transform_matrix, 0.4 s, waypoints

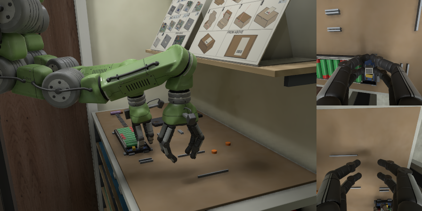R 465 -347 943, -1 0 -100, -100 0 1, 39, tips 19 -28 146, 18 28 146, -18 27 147, -18 -28 147. L 426 -108 903, 15 14 -98, -2 -99 -14, 0, tips 18 7 146, 18 -6 146, -18 -16 146, -18 16 146. Base. Camera 184 -1042 1279, 29 92 -25, 95 -32 -5
right matrix: -0.005 -1.000 -0.007 0.465 -1.000 0.005 -0.001 -0.347 0.002 0.007 -1.000 0.943; gripper: 0.039; thumb: 0.019 -0.028 0.146; index: 0.018 0.028 0.146; middle: -0.018 0.027 0.147; ring: -0.018 -0.028 0.147
left matrix: 0.989 -0.025 0.148 0.426 -0.045 -0.990 0.136 -0.108 0.143 -0.141 -0.980 0.903; gripper: 0.000; thumb: 0.018 0.007 0.146; index: 0.018 -0.006 0.146; middle: -0.018 -0.016 0.146; ring: -0.018 0.016 0.146
base: 0.000 0.000 0.000

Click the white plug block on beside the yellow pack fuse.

right matrix: -0.005 -1.000 -0.007 0.464 -1.000 0.005 -0.002 -0.346 0.003 0.007 -1.000 0.944; gripper: 0.040; middle: -0.018 0.028 0.147
left matrix: 0.982 -0.020 0.186 0.427 -0.037 -0.996 0.085 -0.109 0.184 -0.091 -0.979 0.901; thumb: 0.018 0.005 0.145; index: 0.018 -0.002 0.144; middle: -0.018 -0.012 0.145; ring: -0.018 0.012 0.145
